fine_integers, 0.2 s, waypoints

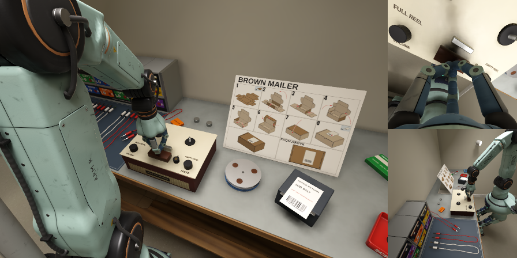R 294 80 954, -1 0 -100, -5 -100 0, 0, tips 0 -5 146, 6 3 146, -4 3 147. Base. Camera -108 -241 1454, 69 31 -65, 33 -94 -8
29364,8029,95443,31384,-782,-92,0,0,-542,14648,583,312,14630,-430,343,14705,0,0,0

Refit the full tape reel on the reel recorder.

29395,8019,95458,31372,-784,-92,6757,0,3554,10650,-3762,-2183,8486,4018,-2304,8209,41,-32,4
